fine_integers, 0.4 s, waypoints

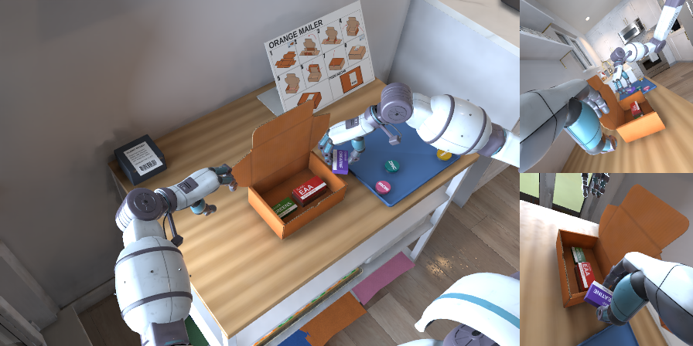R 659 -161 917, 1 0 -100, 69 73 0, 39, tips 21 25 153, 30 85 155, 6 85 155. L 706 233 1004, 8 -49 -87, -12 86 -50, 55, tips 21 -21 153, 30 -95 155, 6 -96 154. Base. Camera 102 578 1996, 48 -38 -79, -61 -80 1
65947,-16070,91719,11566,29125,-8,3906,2139,2549,15340,3033,8469,15510,629,8521,15462,70593,23286,100358,-2123,29858,-7933,5456,2137,-2059,15331,3017,-9534,15482,609,-9576,15448,0,0,0

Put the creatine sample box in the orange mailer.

65897,-8638,91672,15749,27116,54,2410,2439,4649,14940,2982,7163,15201,650,7775,15245,70575,23293,100374,-2124,29851,-7935,5495,2146,-2041,15331,3038,-9597,15481,613,-9633,15453,6,-1,0
